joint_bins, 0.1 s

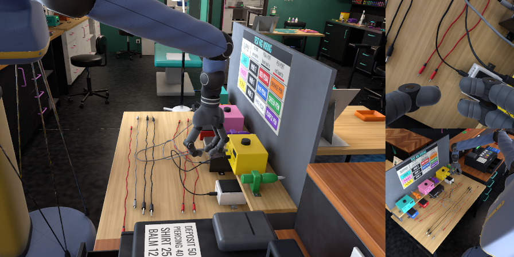R joints 81 71 -101 91 -72 -4 98, 661 -644 983, -4 -1 -100, 98 21 -4, 21, tips 0 -23 159, 15 21 160, -15 21 160. Torso joints 930. Base. Camera 304 -1469 1501, 32 85 -43, 94 -33 5

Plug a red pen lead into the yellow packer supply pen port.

126 130 129 128 130 128 140 35 128 128 128 128 128 128 128 128 128 128 128 128 128
